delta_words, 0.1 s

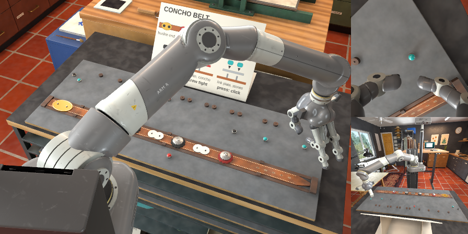R 428 879 746, 0 100 0, 47 0 -88, 24, tips 0 -25 158, 30 125 157, 0 22 160, -30 125 157. Base. Camera 958, 0 73 69, 100 -1 0

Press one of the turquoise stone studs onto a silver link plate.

R right 12 down 10 away 2 ccw 6 open 1t500501499i500500500m500500500r500500499 B500500500
